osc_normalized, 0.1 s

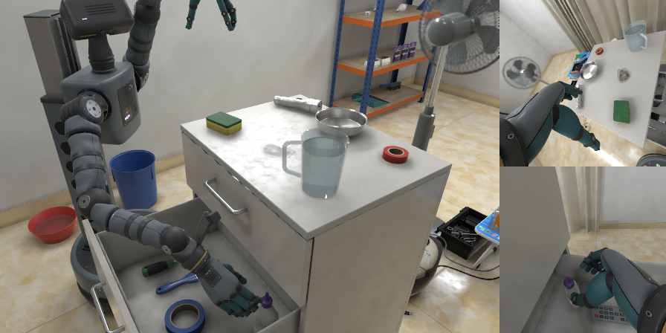R 577 -479 201, 53 38 -75, 58 -81 0, 55, tips 15 12 124, 21 82 125, 4 82 125, -12 83 122, -27 84 109. L 410 -39 728, 0 0 -100, -100 0 0, 96, tips 15 12 123, 21 -106 124, 4 -106 125, -13 -107 122, -28 -104 102. Camera 663 -1097 929, -12 85 -52, 99 13 0

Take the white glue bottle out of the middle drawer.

[0.011, 0.004, -0.016, 0.001, 0.000, -0.007, 0.04, 0.000, 0.012, 0.000, 0.000, -0.013, 0.000, 0.000, -0.013, 0.000, 0.000, -0.015, 0.000, 0.000, -0.016, 0.000, 0.000, 0.000, 0.000, 0.000, 0.000, 0.000, -1.00, 0.000, 0.000, 0.000, 0.000, 0.000, 0.000, 0.000, 0.000, 0.000, 0.000, 0.000, 0.000, 0.000, 0.000, 0.000]
